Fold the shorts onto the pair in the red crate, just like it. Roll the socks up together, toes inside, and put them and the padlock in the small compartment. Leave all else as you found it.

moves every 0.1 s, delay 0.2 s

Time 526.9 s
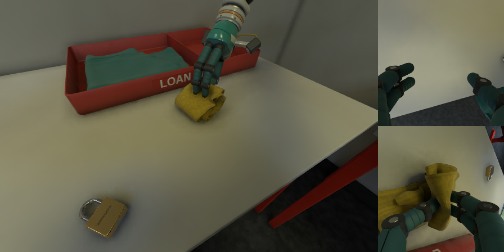C545 R509552330466574442462433436006t500490644i512513646m488513646e582466332 L406516255496598517598501518078t500548646i512453647m488453647e390480176 E460545

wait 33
R499501498
R498502497
R498503496
R498503496501500499500t500511495
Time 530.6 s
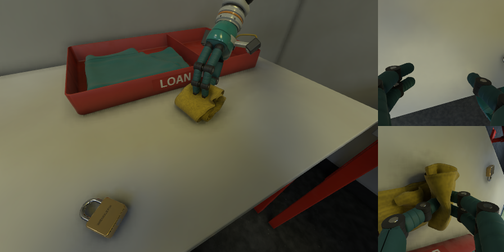C545 R508552330466574443462433436006t500490644i512513646m488513646e582466332 L406516255496598517598501518078t500548646i512453647m488453647e390480176 E460545

R499501498505500497500t500510496i500489496m500489496
R500499500509500495500t500509496i500490496m500490496
R501498501511500494500t500506498i500492497m500492497
R501499501511500493500t500499500i500498499m500498499
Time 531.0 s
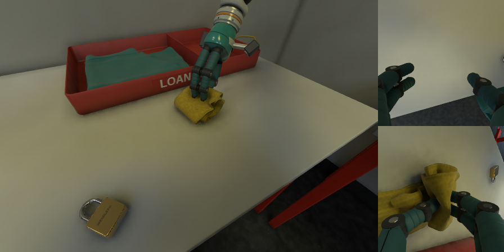C545 R508553329468578447460438432006t500490644i512512647m488513647e581465332 L406516255496598517598501518078t500548646i512453647m488453647e390480176 E460545

R500500501511500492500t500495501i500502500m500502500e493483501
R501500502512500492500t500493501i500505500m500505500
R501500502512500493500t500494501i500505500m500505500
R501499503511500494500t500494501i500506500m500506500
